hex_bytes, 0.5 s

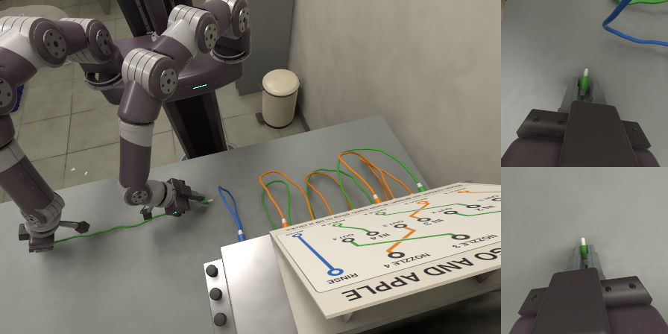R -618 735 174, -55 82 -19, -32 0 95, 14. L -183 756 304, 54 82 17, 29 0 -96, 25. Base. Camera 1625, -3 87 49, 100 4 0

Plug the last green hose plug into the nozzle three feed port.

7FF8057F9800800800FF57E47FF8277F07FB80EFFF800800800
